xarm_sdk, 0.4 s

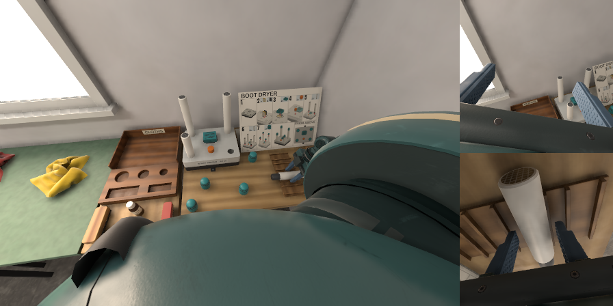R 266 -476 811, 15 30 -94, -91 42 -1, 52. L 424 144 1418, 80 -57 -18, -59 -71 -38, 110. Base. Head -32 50. Camera 95 -40 1418, 54 -33 -77, -52 -85 0
right.set_servo_cartesian([265.6, -476.1, 811.3, -179.6, 19.7, -115.0])
right.set_gripper_position(404)
left.set_servo_cartesian([423.7, 144.3, 1418.1, -115.1, -65.1, -102.3])
left.set_gripper_position(850)
base.move(0.0, 0.0, 0.0)
head.move(-31.6, 50.4)

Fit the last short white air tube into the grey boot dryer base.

right.set_servo_cartesian([264.7, -475.6, 811.2, -179.6, 19.7, -115.5])
right.set_gripper_position(195)
